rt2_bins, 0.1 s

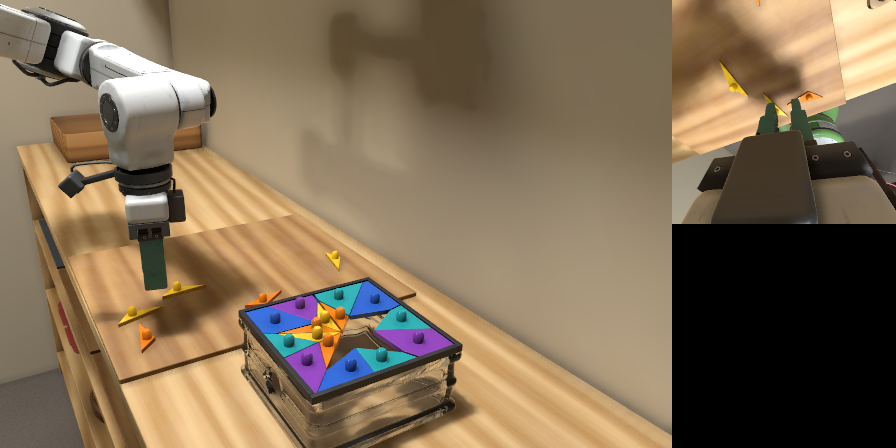R 592 -29 82, 0 0 -100, -25 -97 0, 22. Base. Camera 422 -757 440, 49 79 -37, 85 -52 2

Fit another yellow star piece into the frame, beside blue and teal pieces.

0 123 136 120 128 128 128 196 128 128 128
